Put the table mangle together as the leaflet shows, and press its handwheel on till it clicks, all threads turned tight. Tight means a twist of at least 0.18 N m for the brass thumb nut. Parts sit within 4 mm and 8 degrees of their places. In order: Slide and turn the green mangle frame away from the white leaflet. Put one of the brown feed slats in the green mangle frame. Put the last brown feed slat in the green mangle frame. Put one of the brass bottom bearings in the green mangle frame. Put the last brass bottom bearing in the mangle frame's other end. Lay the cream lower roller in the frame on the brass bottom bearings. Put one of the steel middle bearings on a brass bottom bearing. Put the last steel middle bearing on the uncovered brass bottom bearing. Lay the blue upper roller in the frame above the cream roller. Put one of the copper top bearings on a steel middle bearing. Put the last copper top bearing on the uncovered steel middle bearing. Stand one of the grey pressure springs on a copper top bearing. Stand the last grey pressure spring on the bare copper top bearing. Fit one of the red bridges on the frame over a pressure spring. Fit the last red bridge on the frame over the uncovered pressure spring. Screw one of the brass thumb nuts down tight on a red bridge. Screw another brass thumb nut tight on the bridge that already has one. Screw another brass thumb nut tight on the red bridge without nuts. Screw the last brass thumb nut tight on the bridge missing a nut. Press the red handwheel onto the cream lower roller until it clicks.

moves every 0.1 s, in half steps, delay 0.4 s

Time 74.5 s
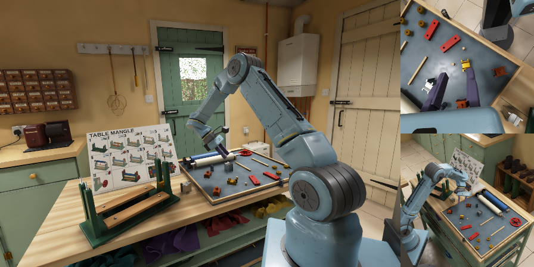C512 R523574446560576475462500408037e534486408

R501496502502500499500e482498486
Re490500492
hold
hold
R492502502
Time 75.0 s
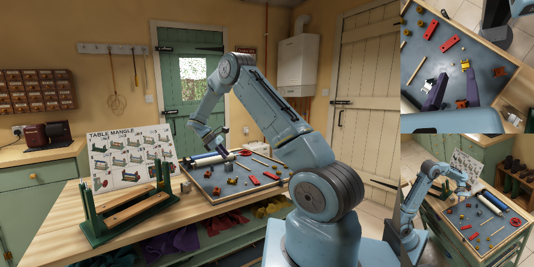C512 R523574446559576475462499407037e526485403

R487506505
R483530506
R487558505
R500576500
R513578495
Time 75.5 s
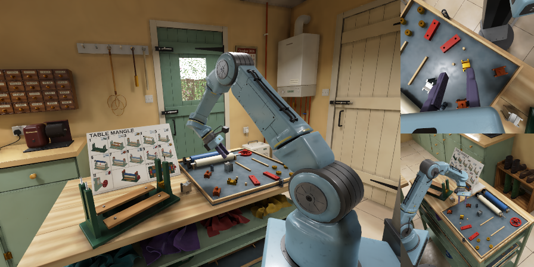C512 R522574446560577476462500408037e525486403

R515558494
R511538495501498502500
R505516497
R502504499500500500500
hold
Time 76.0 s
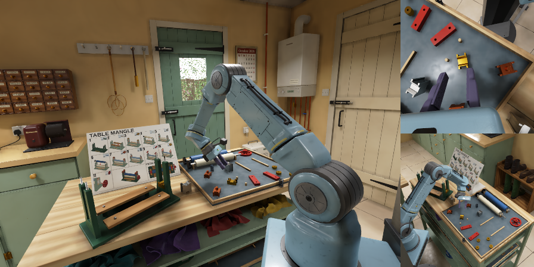C512 R522591446560576475462500407037e521494410

hold
hold
R504508499
R508522500
R514538498
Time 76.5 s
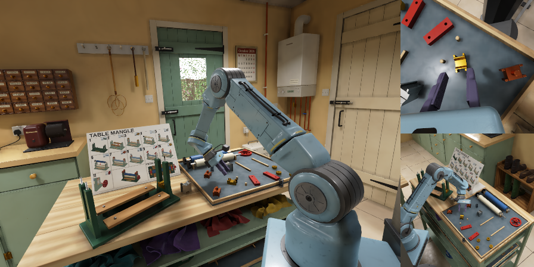C512 R522594446560577476463500407037e521495411

R517548495500502500500
R515540496
R510528497
R506514498
R503504503
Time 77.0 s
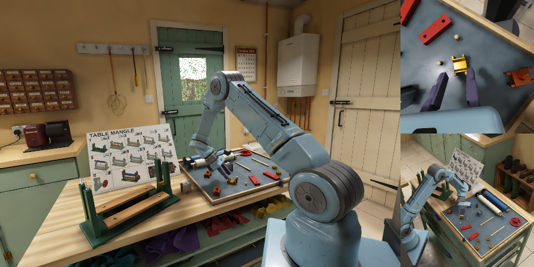C512 R525602445559577475462500408037e521499414

hold
hold
R500498500500500500463
hold
R500500500
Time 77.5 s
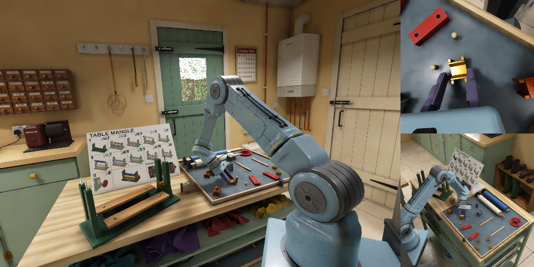C512 R527605445559577475462500408037e521501415

hold
hold
hold
hold
hold
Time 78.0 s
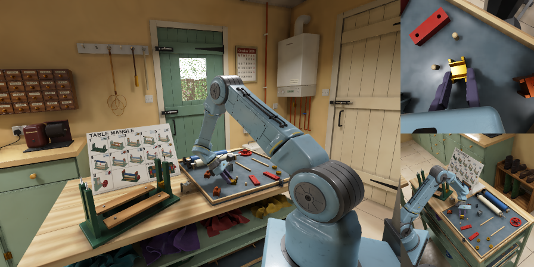C512 R527605446559577475462500408027e521501415

R498490499
R495478495500498500500
R480468487499494504500
R460466473496490509500
R439464456492478517500
R427462441488462526500
R426460428486452533500
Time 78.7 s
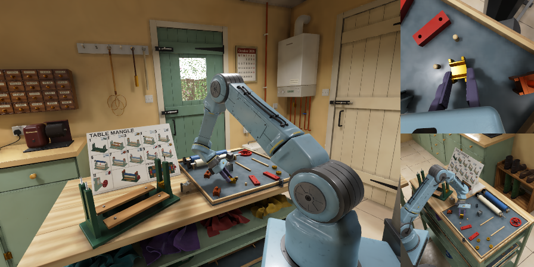C512 R525601444559577476464499407027e521497413

R428462424487446537500
R435464424489442536500e534444450
R441464424490438534500
R443464430494436533500
R442468435497438530500
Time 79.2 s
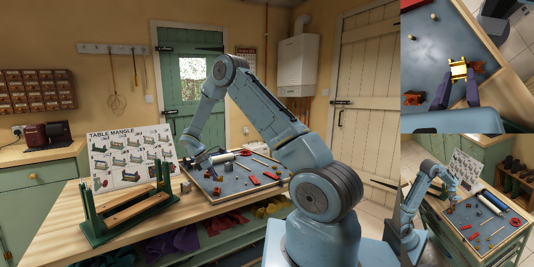C512 R504590426543590488508484402027e524484400

R439470441501438527500
R434468447505436526500
R427466451508434523500
R422468454511434520500
R416468462513434519500
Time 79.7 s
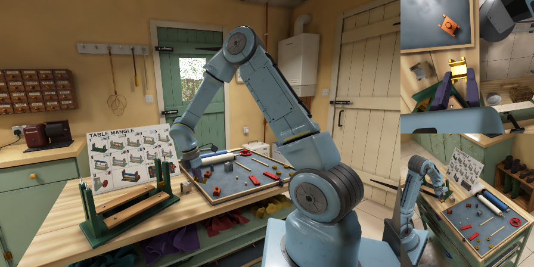C512 R488581407518598504566491425027e531472386

R408466466517434516500
R401466470520436513500
R392466472524436512500
R388466475528440511500
R384464476529440509500
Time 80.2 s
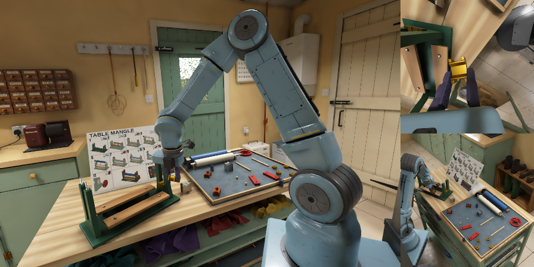C512 R465571396493598521597511480027e530468377

R382464477533442506500
R384464476532448504500
R388464473532452504500
R395466471532458502500
R412478473527466501500e451526488
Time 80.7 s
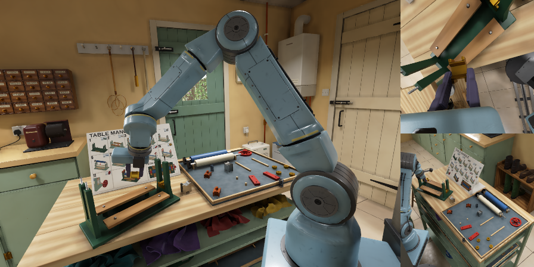C512 R437563389471589534592516534027e519471373

R434494476521476501500
R459510486515484500500
R475520490510490499500
R489526497506496500500
R498528499502498501500
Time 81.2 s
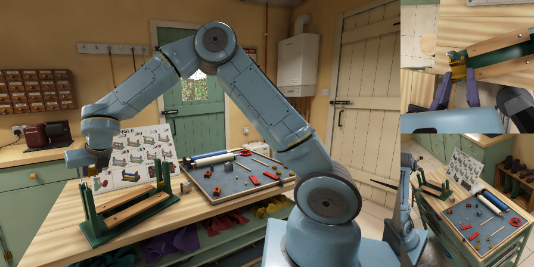C512 R411556382456579543573504568027e506478368

R502516499
hold
R500500500
hold
hold
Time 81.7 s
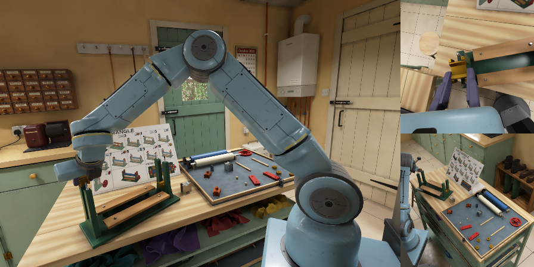C512 R408562380454576545570500572027e501481367

R500502500
R501504502
R501508502
R501508502
R500508500
R500510500
R500510500
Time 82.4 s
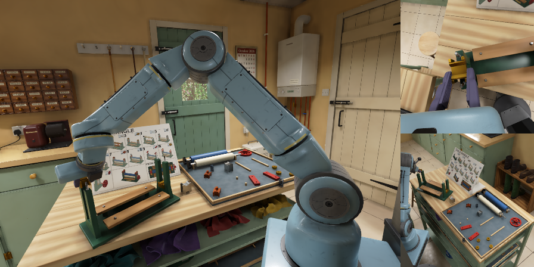C512 R408563381454576545570500571027e501482367

R500510500
R500508500
R500508500
R500508500
R500510500
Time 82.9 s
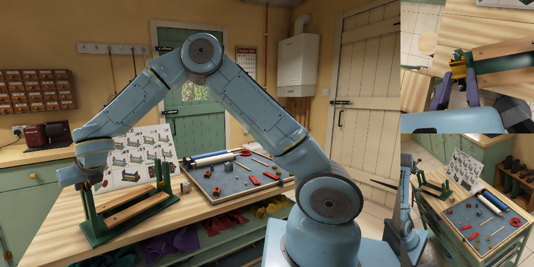C512 R408566381454576545570500572027e499483367

R500510500
R500510500
R500508500
R500506500
hold
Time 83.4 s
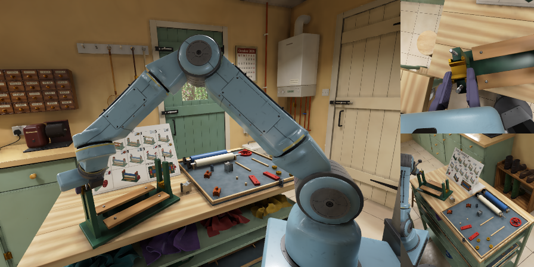C512 R408568381454576545570500571027e498484367

hold
R502500499
hold
hold
R500498500502500499507
hold
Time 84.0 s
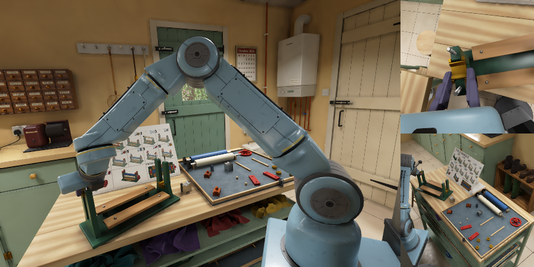C512 R408570381454576545570500572027e498484367

hold
R500500500503500503500
R498502501509500510500
R498504501517500516500
R499504502522500521500
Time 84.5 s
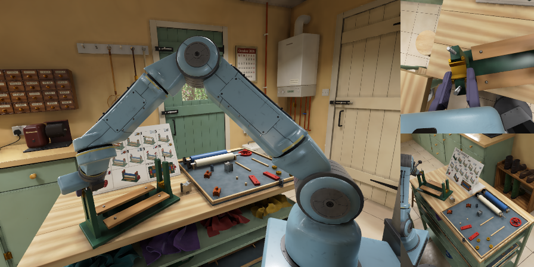C512 R408570381454576546570499571027e497484367

R501504502523500523500
R500512500515500517500
R500530500501500502500
R500552500494500493500e478526518
R500568500
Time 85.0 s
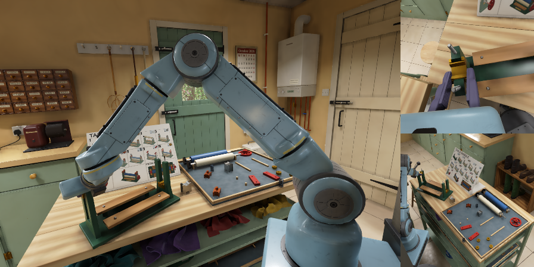C512 R408571381443560556570500571027e496484360

R501576502497500497500
R500570500
R502552499500500500500
R502534499
R500516500
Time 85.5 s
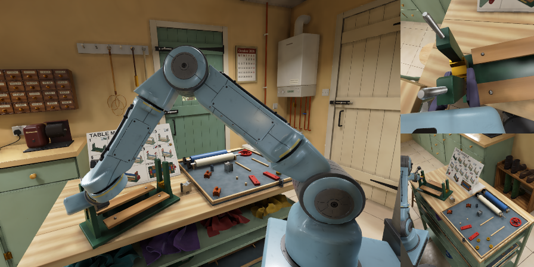C512 R407585381444561555570500572027e488492363

R500506500
hold
hold
R500502500500500500510
R500502500500500500508
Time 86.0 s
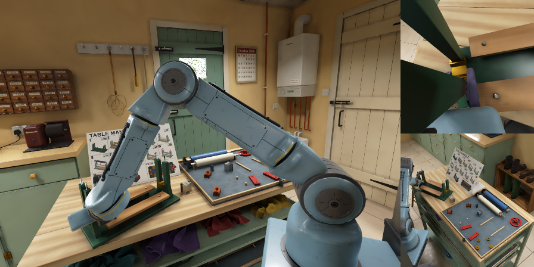C512 R408593381443561555570500572027e484497363

hold
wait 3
R507488496
R514474490
R524448479
R529430470
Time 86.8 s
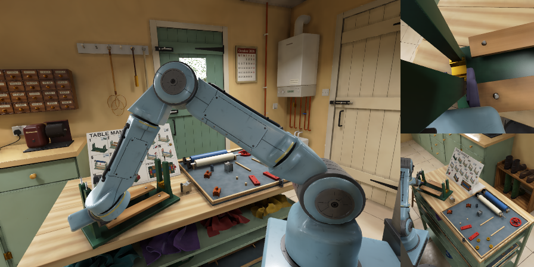C512 R408594381443561555570500572035e484497363

R533424467
R531424469e553446482
R521428486
R513426503496504499500
R518426520490508501500
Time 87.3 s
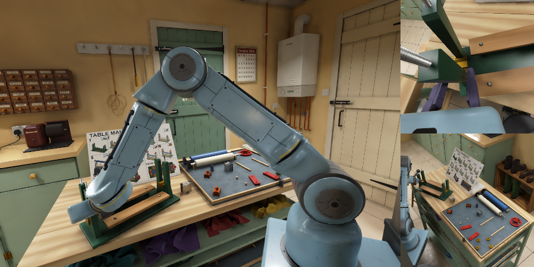C512 R414579375443561555570500572035e494485359

R526426537485512504500
R542436557479516506500
R552446573477518506500
R564464587472522505500
R570478595470526506500
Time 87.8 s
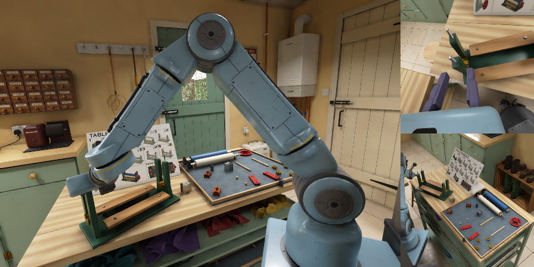C512 R420561376445563554573504569035e509473358

R571494599469528506500
R573504599467532507516
R574510601466534505500
R573514599468534504500e542506559
R573518597468536502500
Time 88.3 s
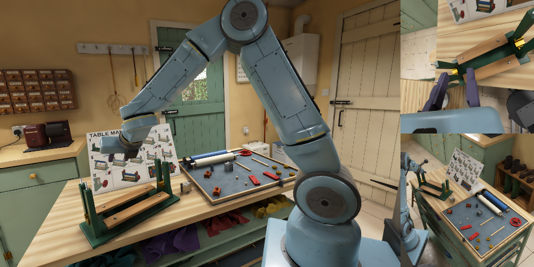C512 R438550401453575547585525546035e528465366

R576520600468540502500
R576518600468542502500
R575518596469542500500
R573518597470542497500
R573518597472542497500
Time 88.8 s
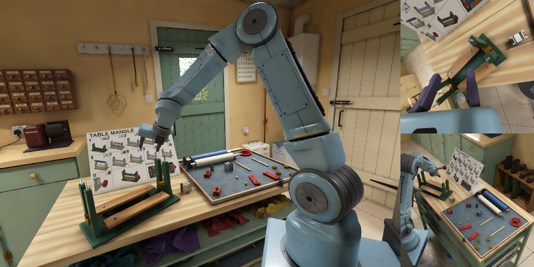C512 R458554428464586536593537505051e539467381

R575518598474542496500
R575518598476544494500
R573518597478542493500
R573518597480542493500
R576518600481540492500
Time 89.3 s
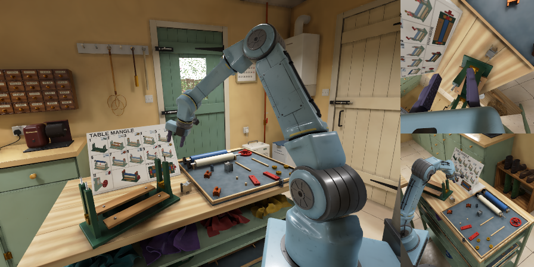C512 R479559455477595522586531459051e548474399

R573520597483538492500
R573528597485538491500
R570536593487534491500
R563548585489530490500
R554558573492526492500
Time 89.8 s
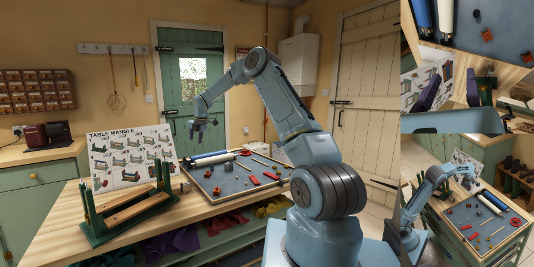C512 R497563480489599511566516427051e549488415

R536562551494518493500
R523562533497512495500
R513552517497506497500
R506536509
R503518503
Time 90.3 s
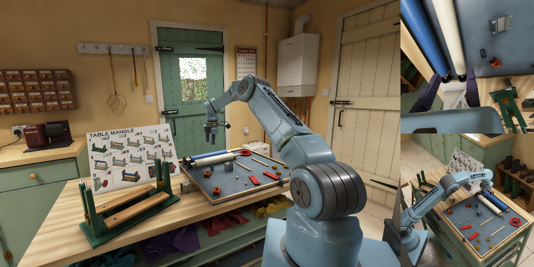C512 R514575502498600502543502410051e547508430

R501504502502502499500
R500500500
hold
hold
hold
